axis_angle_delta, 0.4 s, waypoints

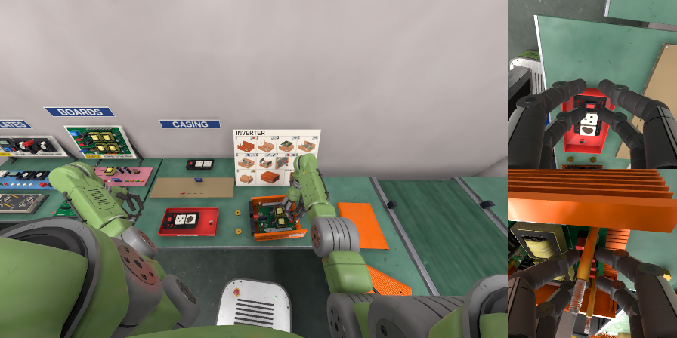R 440 -129 866, -48 6 -87, 20 -96 -18, 17, tips 18 -21 146, 18 12 147, -18 11 147, -18 -11 147. L 340 528 950, 4 -17 -98, 98 20 0, 12, tips 19 14 146, 18 -14 146, -18 -14 147, -18 14 147. Base. Head 7 52. Camera 107 10 1605, 61 7 -79, 12 -99 0

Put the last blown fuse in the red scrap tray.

right position: -0.1 0.0 -0.2; rotation: -0.31 0.61 -0.72 1.0; gripper: 0.0; thumb: 0.0 1.5 -0.5; index: 0.0 -2.5 -1.2; middle: 0.0 -2.4 -1.2; ring: 0.0 2.4 -1.2
left position: 0.1 -0.1 0.0; gripper: 1.2; thumb: 0.0 0.0 0.0; index: 0.0 0.1 0.0; middle: 0.0 0.0 0.0; ring: 0.0 0.0 0.0
base: 0.0 0.0 0.0
